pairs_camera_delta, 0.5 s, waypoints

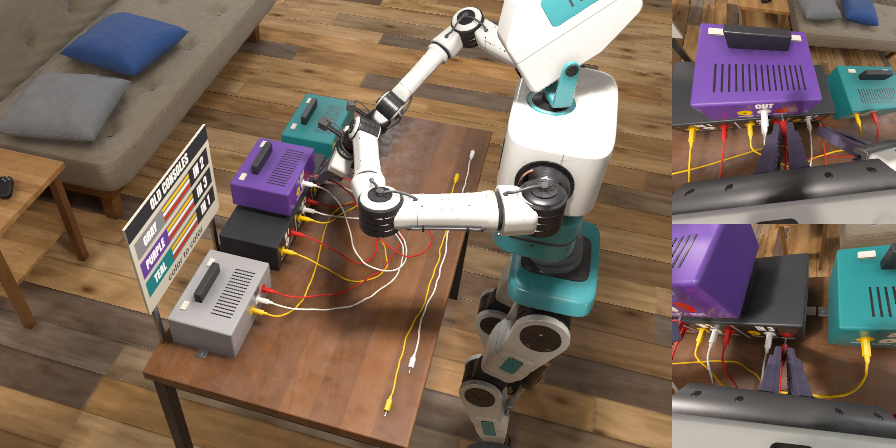R 3 -147 1990, -54 64 54, 30 -46 84, 11. L -38 -126 1834, -40 34 85, 30 -83 47, 11. Base. Camera 1343, -1 -72 -70

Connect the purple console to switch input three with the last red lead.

R: position x=-24 y=-8 z=+4 rotation rx=+0.0 ry=+0.0 rz=+0.1 grip=-11 | L: position x=-24 y=-8 z=+3 rotation rx=+0.1 ry=+0.0 rz=+0.1 grip=-11 | base forward=+0 left=+0 turn_left=+0.0
